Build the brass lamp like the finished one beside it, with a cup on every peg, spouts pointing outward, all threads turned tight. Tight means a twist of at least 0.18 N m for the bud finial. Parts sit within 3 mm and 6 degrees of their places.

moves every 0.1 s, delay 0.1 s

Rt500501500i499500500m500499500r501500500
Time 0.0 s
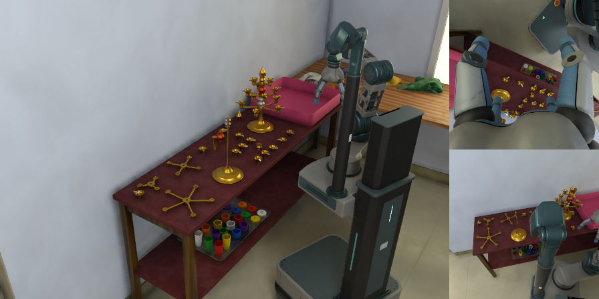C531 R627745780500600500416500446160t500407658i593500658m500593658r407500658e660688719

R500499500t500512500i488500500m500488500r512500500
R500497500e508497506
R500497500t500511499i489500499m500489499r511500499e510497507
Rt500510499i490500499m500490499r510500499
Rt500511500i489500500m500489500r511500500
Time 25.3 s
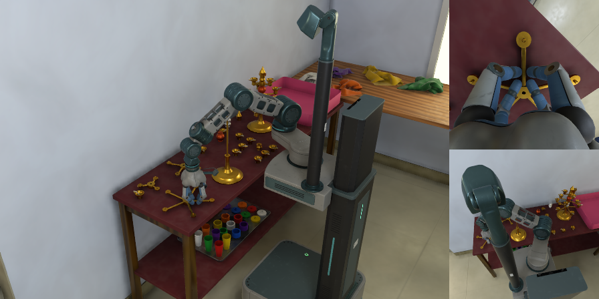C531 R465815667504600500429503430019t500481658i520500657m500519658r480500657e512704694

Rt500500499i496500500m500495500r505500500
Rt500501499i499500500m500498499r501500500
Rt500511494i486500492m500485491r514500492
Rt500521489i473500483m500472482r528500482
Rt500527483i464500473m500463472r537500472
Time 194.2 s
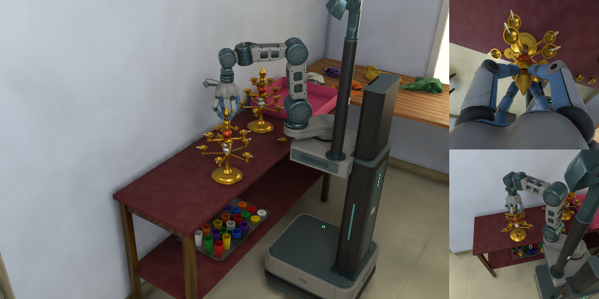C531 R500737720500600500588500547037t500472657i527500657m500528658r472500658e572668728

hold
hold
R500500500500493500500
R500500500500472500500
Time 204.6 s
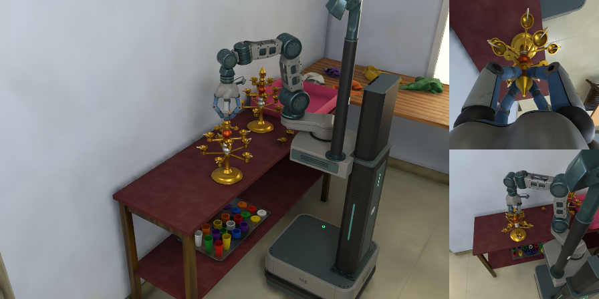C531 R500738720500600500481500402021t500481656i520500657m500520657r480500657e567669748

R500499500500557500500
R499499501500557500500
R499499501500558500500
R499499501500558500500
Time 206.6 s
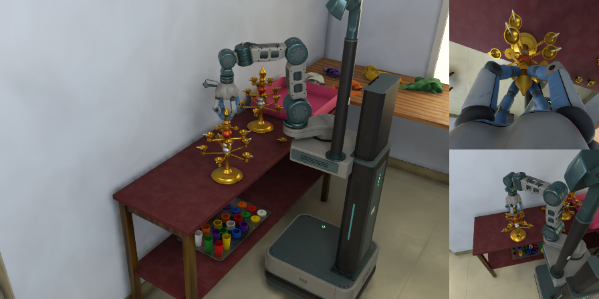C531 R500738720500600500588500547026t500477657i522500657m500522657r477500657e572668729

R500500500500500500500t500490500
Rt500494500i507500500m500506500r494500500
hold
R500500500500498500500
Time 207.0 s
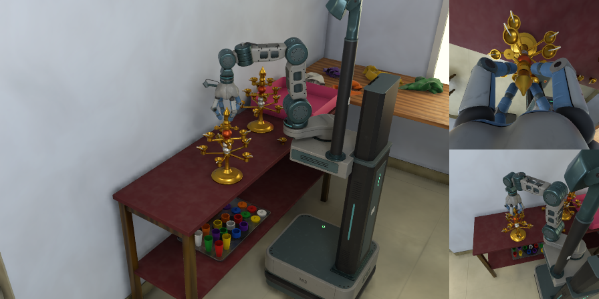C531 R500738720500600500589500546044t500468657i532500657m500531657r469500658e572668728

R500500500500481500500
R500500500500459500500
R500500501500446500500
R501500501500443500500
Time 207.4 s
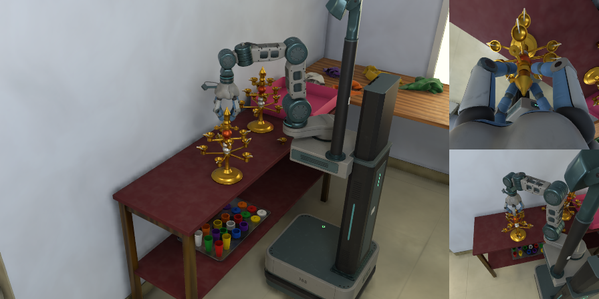C531 R500738720500600500564500577044t500468657i532500657m500531657r469500658e571668730

R500500500500443500500
R500499500500443500500
R500499500500442500500
R500500500500442499500
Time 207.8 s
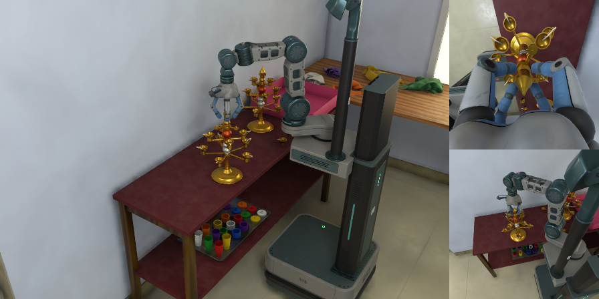C531 R500738720500600501485499599044t500468657i532500657m500531657r469500658e571668734

R500500500500443499500
R500500500499443500500
R500500500499443500500
R500500501500443500500
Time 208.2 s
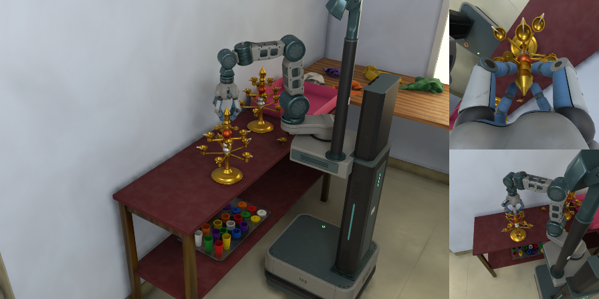C531 R500738720500600500422500563044t500468657i532500657m500531657r469500658e570668739

R500500500500443500500
R500500500500443500500
R500500500500443500500
R500500500500443500500
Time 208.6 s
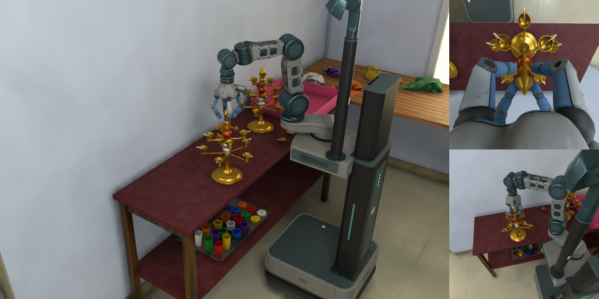C531 R500738720500600500403500474044t500468657i532500657m500531657r469500658e569668743

R500500500500443500500
R500499501500443500500
R500499501500443500500
R500500500500442500500t500502500i498500500m500497500r504500500
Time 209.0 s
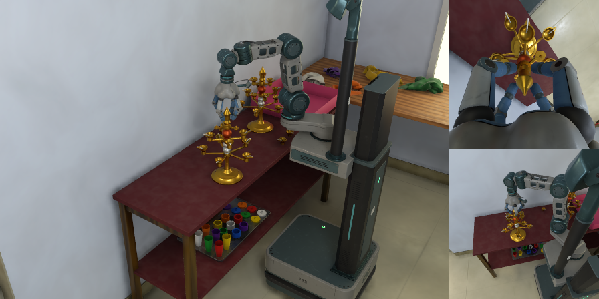C531 R500738720500600500455500411044t500468657i532500657m500531657r469500658e568669746

R500500499500442500500t500504500i496500500m500495500r505500500
R501500500500443500500r505500500
R500500500500443500500t500504500i496500500m500495500r505500500
R500500500500443500500t500504500i496500500m500495500r505500500
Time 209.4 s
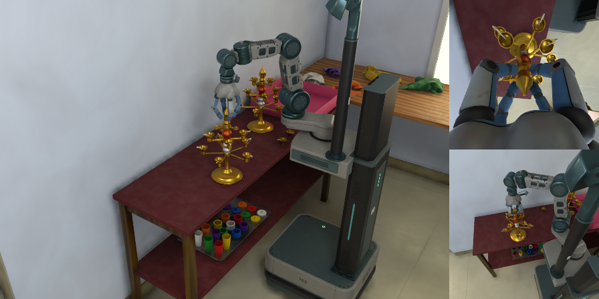C531 R500738720500600500537500407037t500472657i529500657m500527657r473500658e567669749

R500500500500443500500i496500500m500495500r505500500
R500500500500443500500t500504500i496500500m500495500r505500500
R501500501500443500500t500504500i496500500m500495500r505500500
R500500500500446500500i496500501m500500501r501500500
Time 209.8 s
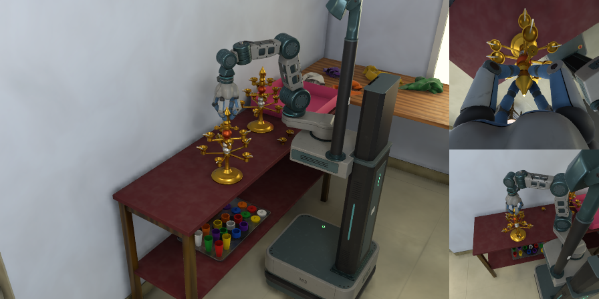C531 R500738720501600500594500466027t500476657i524500657m500522658r478500658e565670750

R500500501500480501500t500504501i496500501m500501500
R500500501500525501500t500504500i496500500r499500499
R501500500500551500500t500505500i494500500
R500500500500557500500t500502499i498500499m500497499r503500499
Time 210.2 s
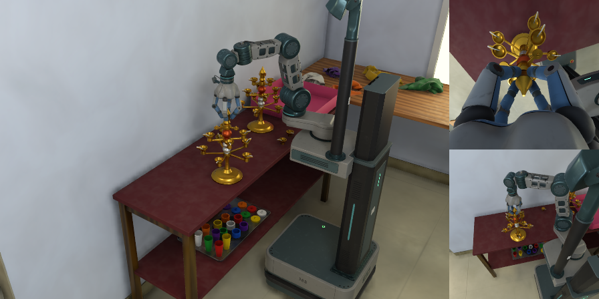C531 R500738720500600500598500482024t500479658i521500658m500523658r477500658e566670751

R500499500500557500500t500505498i493500497m500491497r510500497
R501500500500557500500t500508496i487500493m500486494r515500494
R500500500500558500500t500510495i483500491m500483492r518500492
R500499500500558500500i484500492
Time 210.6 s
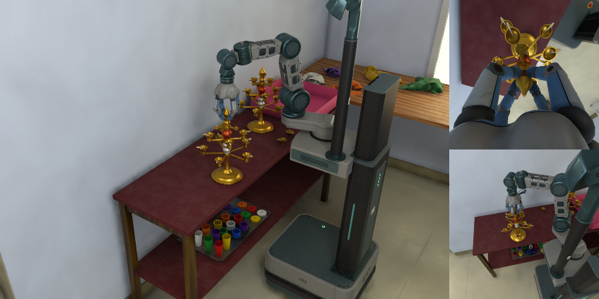C531 R500738720500600500543500410021t500481657i519500658m500521658r479500658e566669749

R500499500500557500500r516500492
R500499500500557500500
R500499500500558500500
R499499500500558500500
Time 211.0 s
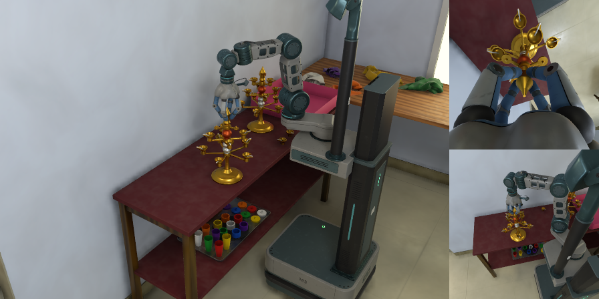C531 R500738720500600500461500408021t500481657i519500658m500521657r479500658e567669747

R499499500500557500500
R499499500500557500500
R499499501500558500500
R499499501500558500500
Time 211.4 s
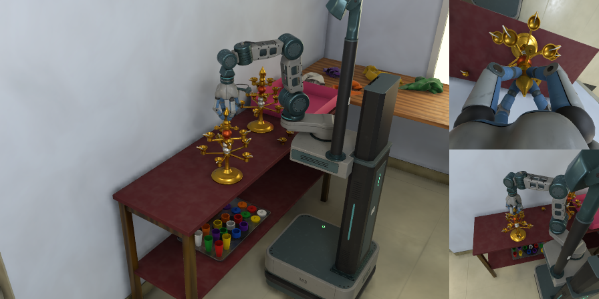C531 R501738720500600500405500468021t500481657i519500658m500521657r479500657e568668744

R499499501500558500500e504500488
R499499501500558500500
R499499501500557500500
R500499502500557500500
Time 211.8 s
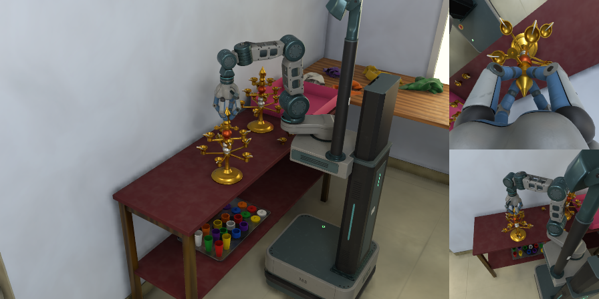C531 R500739720500600500413500550021t500481657i519500658m500521657r479500657e569668740

R500499502500558500500
R500499502501558500500
R500499502501557500500
R500499502500557500500
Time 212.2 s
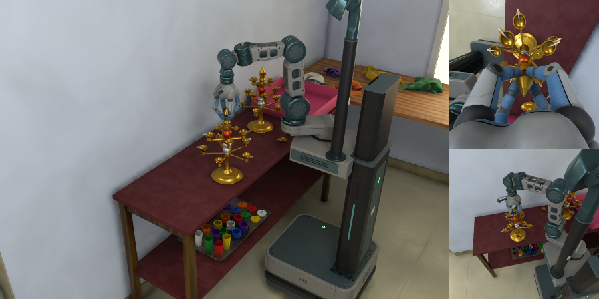C531 R500739720500600500469500595021t500481657i519500658m500521657r479500657e570668735

R501499502500558501500
R501499502500558500500t500508496i486500493m500487494r513500494
R501499501500558500500t500503499i494500498m500495498r505500498
R501499501501556500500t500499500i501500500m500501500r499500500
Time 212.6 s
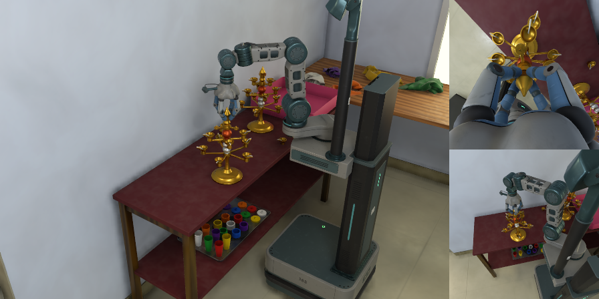C531 R500739720500600500550500586021t500481657i519500658m500521657r479500657e571668731

R501499501501538500500t500497500i503500500m500503500r497500500
R501500501500516500500t500496500i505500500m500505500r496500500
Rt500489499i512500499m500511499r489500499
Rt500489500m500508500
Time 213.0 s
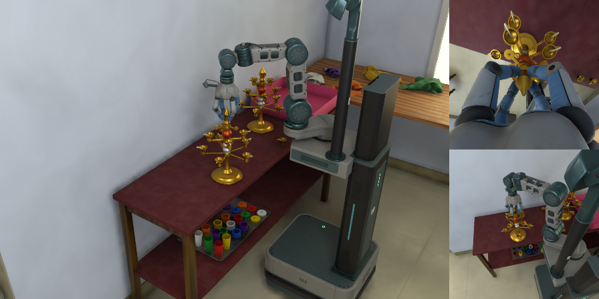C531 R500738720500600500589500546029t500477658i523500658m500525658r476500658e572668728

Rt500493500i507500500r494500500
hold
hold
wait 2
R500500500500477500500
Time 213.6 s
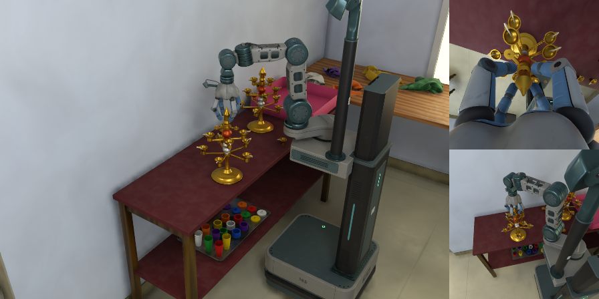C531 R500738720500600500588500547044t500468657i532500658m500531657r468500658e572668728

R500500500500453500500
R500500501500443500500
R501500500500443500500
R501500500500443500500
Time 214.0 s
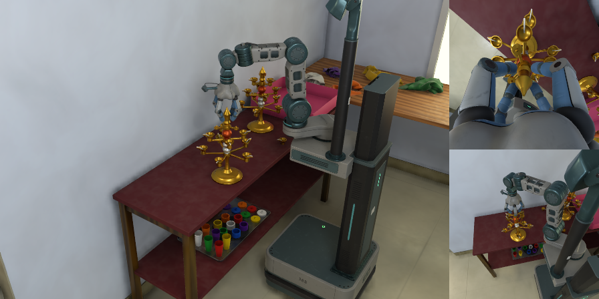C531 R500739720500600500552500586044t500468657i532500658m500531657r468500658e572668731

R500500500500443500500
R499500501500443500500
R500500500500443500500
R500499500500443499500
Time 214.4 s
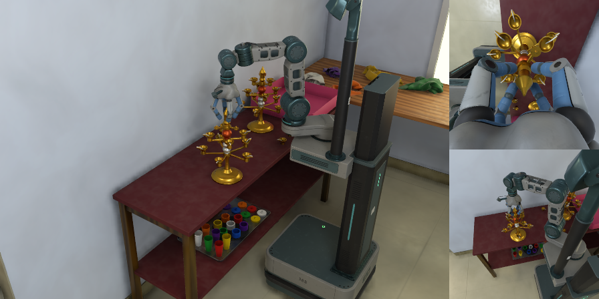C531 R500739720500600500471500596044t500468657i532500658m500531657r468500658e571668735

R500499500500442499500
R500500501500442500500
R500500500500443500500
R500500500500443500500
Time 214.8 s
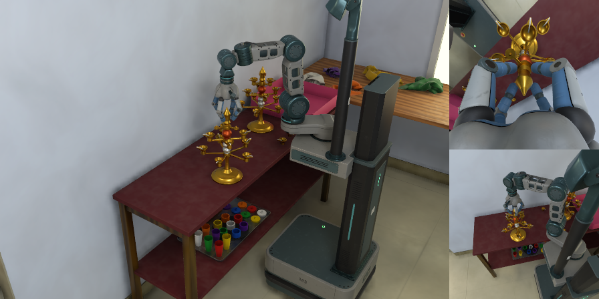C531 R500739720500600500409500541044t500468657i532500658m500531657r468500658e570668739

R500500500500443500500
R500500501500443500500
R501500501500443499500
R500500500500443499500
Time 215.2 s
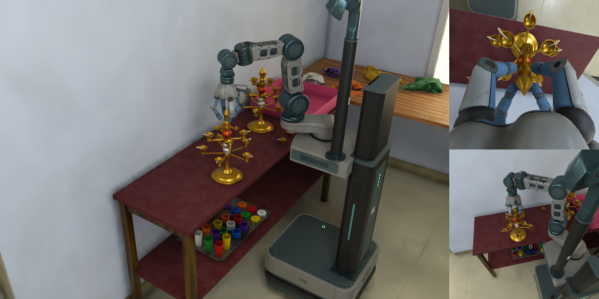C531 R500739720500600500405500469044t500468657i532500658m500531657r468500658e569668743

R500500500500443500500
R500500500500443500500
R500500500500443500500
R500500500500443500500
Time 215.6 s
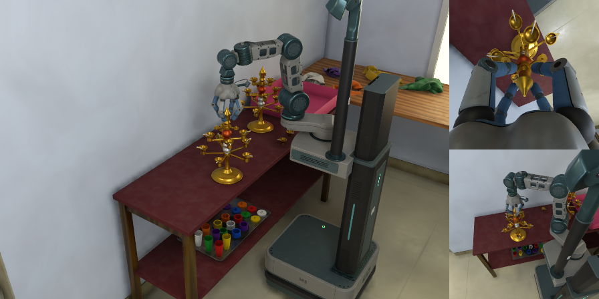C531 R500739720500600500469500405044t500468657i532500658m500531657r468500658e567669746

R500500500500443500500t500505500i494500500m500495500r506500500
R500499500500442500500
R500500500500442500500t500505500i494500500m500495500r506500500
R500500500500443500500t500505500i494500500m500495500r506500500
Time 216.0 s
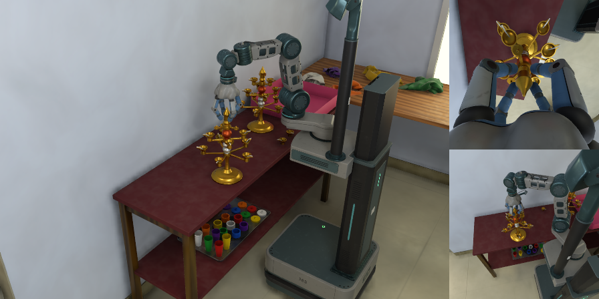C531 R500739720500600500541500409040t500470657i530500658m500530658r470500658e566669749

R500500500500443500500t500505500i494500500m500495500r506500500
R500500500500443500500t500505500i494500500m500495500r506500500
R500500500500447500500t500505500i494500500m500495500r506500500
R500499501499466500500t500505500i494500500m500495500r503500500
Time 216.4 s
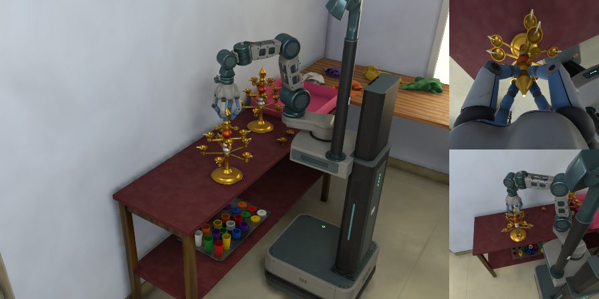C531 R500739720500600501598500480027t500477657i522500658m500523658r478500658e565670750

Rt500505500i499500499m500497500r501500499
R501500500500498500500t500509496i484500492m500486493r516500492
R501500500t500518489i471500481m500472482r531500481
Rt500525483i461500472m500462472r540500471
